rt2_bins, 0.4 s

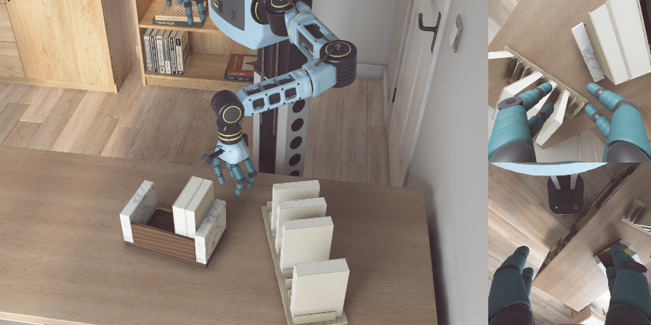R 282 46 507, 0 0 -100, 0 100 0, 112, tips 19 -66 131, 19 66 131, -19 66 131, -19 -66 131. L 402 496 247, -2 11 -99, 15 -98 -11, 48, tips 19 32 131, 19 -32 131, -19 -32 131, -19 32 131. Base. Camera 1014 1473 1299, -42 -64 -65, -84 55 0

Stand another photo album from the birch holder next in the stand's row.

0 128 128 128 128 128 128 0 128 128 128 128 128 128 128 128 128 128 128 128 77 171 127 125 126 72 144 128 128 128 128 128 128 128 128 128 128 128 128 128 128 128
